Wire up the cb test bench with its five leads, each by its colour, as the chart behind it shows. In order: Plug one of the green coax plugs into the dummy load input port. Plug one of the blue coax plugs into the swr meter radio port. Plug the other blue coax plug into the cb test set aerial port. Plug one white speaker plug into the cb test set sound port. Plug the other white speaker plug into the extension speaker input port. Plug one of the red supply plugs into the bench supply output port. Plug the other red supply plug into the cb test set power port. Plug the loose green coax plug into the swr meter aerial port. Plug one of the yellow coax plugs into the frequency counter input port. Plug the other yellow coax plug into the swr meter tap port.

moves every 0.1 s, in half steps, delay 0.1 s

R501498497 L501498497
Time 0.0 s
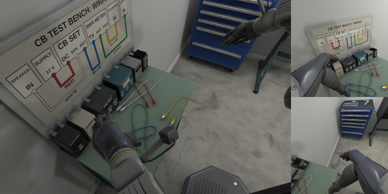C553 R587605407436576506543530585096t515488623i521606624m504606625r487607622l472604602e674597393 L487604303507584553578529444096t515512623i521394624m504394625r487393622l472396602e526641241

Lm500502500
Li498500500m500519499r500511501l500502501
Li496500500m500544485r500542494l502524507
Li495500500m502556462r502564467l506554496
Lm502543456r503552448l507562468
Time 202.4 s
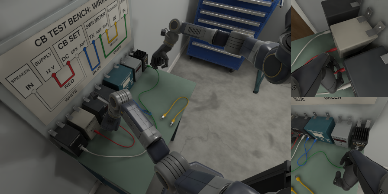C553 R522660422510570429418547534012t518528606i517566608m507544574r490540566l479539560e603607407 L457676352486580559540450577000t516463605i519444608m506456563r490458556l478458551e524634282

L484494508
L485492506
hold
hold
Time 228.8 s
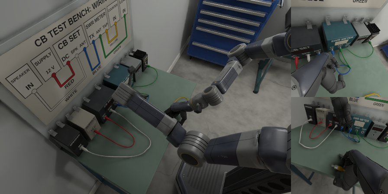C553 R536683351477589461414500552013t518527607i517567608m506544574r490540566l479539560e621633418 L497661375565569532574453452012t517472606i518434608m506456574r490460566l478461560e544633300

hold
R502504499t499500500
hold
Rt499504500i500496500
R502500499t499505500i500495500
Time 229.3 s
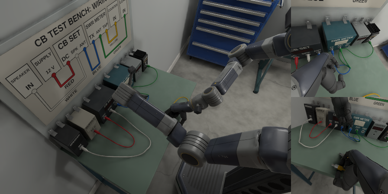C553 R536684351477589461414500552013t518527606i518567607m506544574r490540566l479539560e622633418 L497661374565569532574453452012t517472606i518434608m506456574r490460566l478461560e544633300

R502498499
Ri501495500
R502498499i501495500
Rt500501500
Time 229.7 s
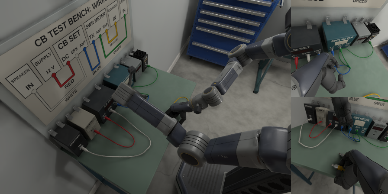C553 R536684351477589461414500552005t517532606i518561608m506544574r490540566l479539560e621633418 L497661375565569532574453452012t517472606i518434608m506456574r490460566l478461560e544633300

Rt500502500i500495500
Rt501503498i500497498
Rt502512494i502488493m500500497r500500498l500501498
Rt503520488i504482487r500500497l501500497
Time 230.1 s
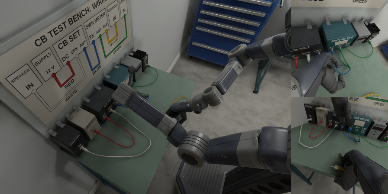C553 R536684351477589461414500552003t517533606i518558608m506544574r490540566l479539560e622633418 L497661375565569532574453452012t517472606i518434608m506456574r490460566l478461560e544633300

R502496499t503522486i505480485m500500497
R502488499t503523486i505479485m500500497r500500497l501501497
R502480499m500500497r500500497l501501497
R502474499m500500497e489492506
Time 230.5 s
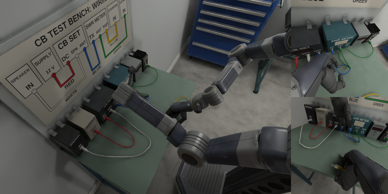C553 R536682351477589461414500552001t518535605i519557607m506544570r490540562l479539556e621633418 L497661375565569532574453452012t517472606i518434608m506456574r490460566l478461560e544633300

R501472497i505478484m500500497r500500497l500500498e488492507
R501476497e491494504
R501478497m500500497r500501497l500500498e494496502
R502486499e496498501
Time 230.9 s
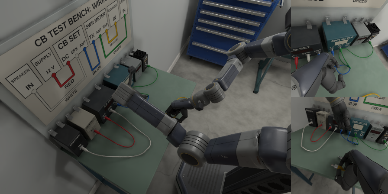C553 R536677351477589461414500552000t518535606i519557608m506544567r490540559l479540554e620632419 L497661375565569532574453452012t517472606i518434608m506456574r490460566l478461560e544633300

Rm500500497l500501498e498498501
hold
Rm500501498r499501499
R501498502500502500500
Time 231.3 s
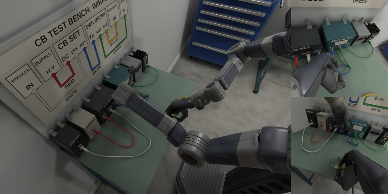C553 R536676351477589461414500552000t518535606i519557608m506544563r490541557l479541552e620631419 L497661375564569532574453452012t517472606i518434608m506456574r490460566l478461560e544633300

R498490511499510498500l500501499
R491480523499516496500r500501499
R486474535498524494500
R483474545497532493500e488504492
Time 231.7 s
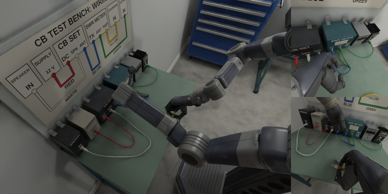C553 R534673355475589463419502559001t518535606i519557608m506545563r490542556l478542551e620632419 L497661375565569532574453452012t517472606i518434608m506456574r490460566l478461560e544633300

R482478549495536491500
R481480552495536491500
R482484554495536491500
R480488555493536492500e483500494
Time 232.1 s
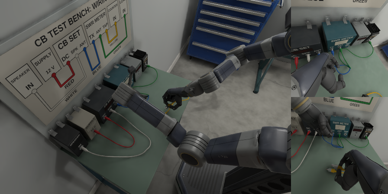C553 R530668366472590466438510578001t518535606i519557608m506545563r490542556l478542551e618633416 L497661375565569532574453452012t517472606i518434608m506456574r490460566l478461560e544633300

R479492553493536494500e481498494
R480492555493536494500e481496494
R480494555493536494500e479496495
R478496555492536495500e477494496
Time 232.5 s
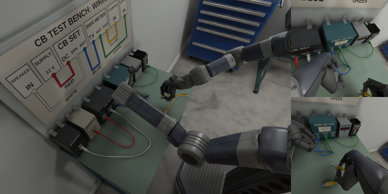C553 R525667378468589469462518591001t518535606i519557608m506545563r490542556l478542551e614633415 L497661375564569532574453452012t517472606i518434608m506456574r490460566l478461560e544633300

R478498555492536497500e478494498
R478500555492536497500e478492498
R476504556490536497500e475490497
R475504557490536497500e476488498
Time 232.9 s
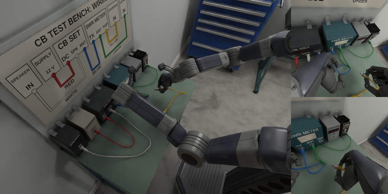C553 R519667391463589473489525596001t518535606i519557608m506545563r490542556l478542551e610632414 L497661375565569532574453452012t517472606i518434608m506456574r490460566l478461560e544633300

R475506557491536499500e473488497
R473508557491536499500e471486498
R469512559489536500500e469484497
R467516560490536502500e466482496
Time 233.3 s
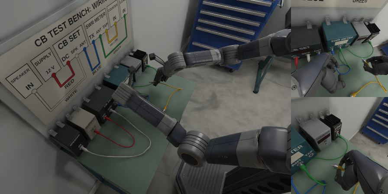C553 R513669404457587477515532593001t518535606i519557608m506545563r490542556l478542551e605629414 L497661375564569532574453452012t517472606i518434608m506456574r490460566l478461560e544633300

R463522561492536501500e462480495
R461524560492534501500e459478492
R467522547493526503500e462478491
R476518533496516501500
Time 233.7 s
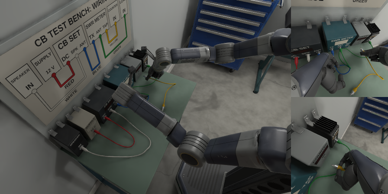C553 R504674417451586482538539584001t518535606i519557608m506545563r490542556l478542551e597625412 L497661375565569532574453452012t517472606i518434608m506456574r490460566l478461560e544634300

R489510517498508501500
hold
hold
Rt501522486i505478483r500501500
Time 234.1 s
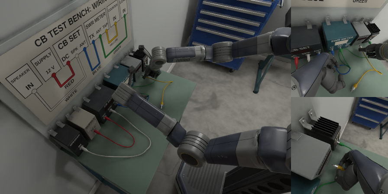C553 R501676420450585484542541581001t518535606i519557608m506545563r490542556l478542551e593623411 L497661375565569532574453452012t517472606i518434608m506456574r490460566l478461560e544633300

R500498500
R493498505
R488498509
R488498507
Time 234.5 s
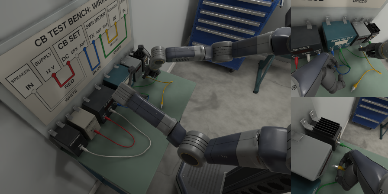C553 R500676421450585484542540581001t516535606i519557608m506545563r490543556l478542551e592622411 L497661375565569532574453452012t517472606i518434608m506456574r490460566l478461560e544633300

R491498505
R493498505
R494498502
R494498502
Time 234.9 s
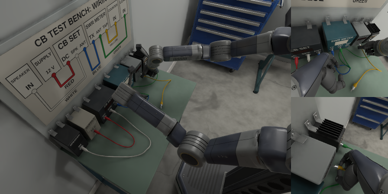C553 R497676423450585484542540581001t516535606i519557608m506545563r490543556l478542551e590621411 L497661375565569532574453452012t517472606i518434608m506456574r490460566l478461560e544633300

R494498502
hold
hold
R496496500
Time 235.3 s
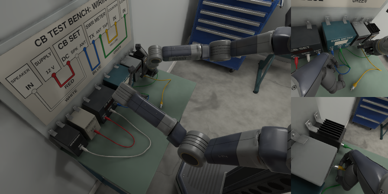C553 R497676423450585484543540581000t515535606i519557608m506545563r490543556l478542551e589620410 L497661375565569532574453452012t517472606i518434608m506456574r490460566l478461560e544633300

R493496498
R491494499
R487494501
R485494501
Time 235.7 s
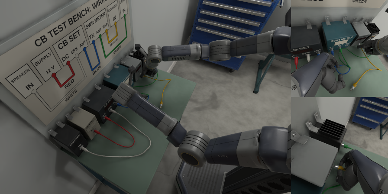C553 R496676424450585484543540581000t515535606i519557608m506545563r490543556l478542551e588619410 L497661375564569532574453452012t517472606i518434608m506456574r490460566l478461560e544633300

R487494499
R485492499t505522486
R483492500
R481492501
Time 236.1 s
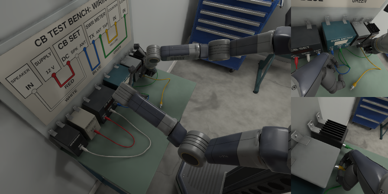C553 R495677424451585484543540581000t514536605i519557608m506545563r490543556l478542551e587618409 L497660375564569532574453452012t517472606i518434608m506456574r490460566l478461560e544633300

R479492502 L499500498
hold
hold
hold
R489492500
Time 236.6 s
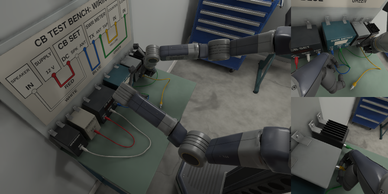C553 R495677424451586484544540580000t513536605i518557608m506545563r490543556l478542551e585617408 L497660374564570532574453452012t517472606i518434608m506456574r490460566l478461560e544633300

R495494498
R500494496
R506494493
hold
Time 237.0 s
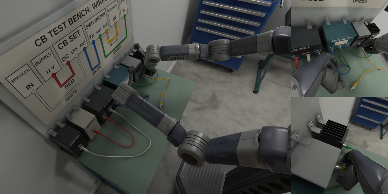C553 R495676424450585484543541581000t514536605i519557608m506545563r490543556l478542551e587618409 L497661375565569532574453452012t517472606i518434608m506456574r490460566l478461560e544633300

hold
R502496495
hold
Rt504517490i503482488
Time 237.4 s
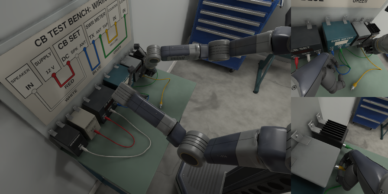C553 R495676424450585484543541581000t515536605i519557608m506545563r490543556l478542551e588619409 L497661375564569532574453452012t517472606i518434608m506456574r490460566l478461560e544633300

R501496497t501506497i501493497
R499496498t500499500i500501500
Rt499498500i499502500
Rt500496501i500502499
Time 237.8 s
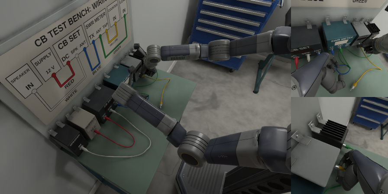C553 R495676424450585484542541581002t514535606i518559609m506545563r490543556l478542551e588619409 L497661374564569532574453452012t517472606i518434608m506456574r490460566l478461560e544633300

Rt500495501i500503499
R503498501t501493500i499506499m500499505r500498503l500499504
R510486503t502497500m500498507l500499503
R517472504t502499500i499503500m500498508r500498507l501498506
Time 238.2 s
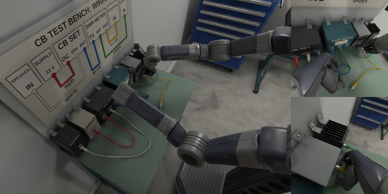C553 R495676424450585484542540581010t515528606i518564608m506544565r490542557l478541552e587619409 L497661374565569532574453452012t517472606i518434608m506456574r490460566l478461560e544633300

R523466500505498502500t502501500m500500506r500500504l500499503
R529468493511494502500m500501505r500499503
R535474480519490504500t501500500r500500502l500500502e532516518
R542474471523488504500
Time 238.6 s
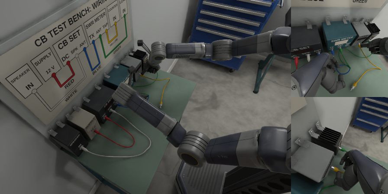C553 R500669424449585487539536585011t517529606i517566608m506543573r490541562l478540556e592621412 L497661375565569532574453452012t517472606i518434608m506456574r490460566l478461560e544633300

R547474465526486505500r500500502
R545474466526486505500r500500502l501500502
R535480474521490505500
R523486483516492502500
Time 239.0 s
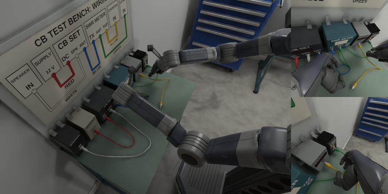C553 R509664417446584498529521593011t517528606i517566608m506544574r490541565l479539559e602627415 L497661374565569532574453452012t517472606i518434608m506456574r490460566l478461560e544633300

R514494491
hold
hold
hold
R493502505496504500500t500499500i500501500
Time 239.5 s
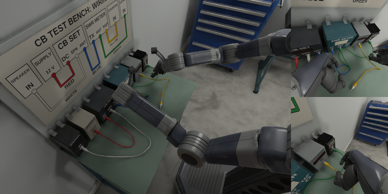C553 R511663416446584501527516595011t517528606i517566608m506544574r490541565l479539559e604628415 L497661375565569532574453452012t517472606i518434608m506456574r490460566l478461560e544633300

R485506510489508498500
R477510517481512496500
R468514523476514498500
R462518525474514499500e463474497
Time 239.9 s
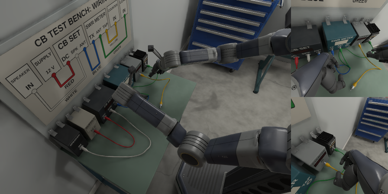C553 R508664418447585497532523592012t517528606i517567608m506544574r490541565l479539559e601627414 L497661374564569532574453452012t517472606i518434608m506456574r490460566l478461560e544633300

R461522526476514498500e460470496
R466520524481512501500
R476518516487506501500
R488510509
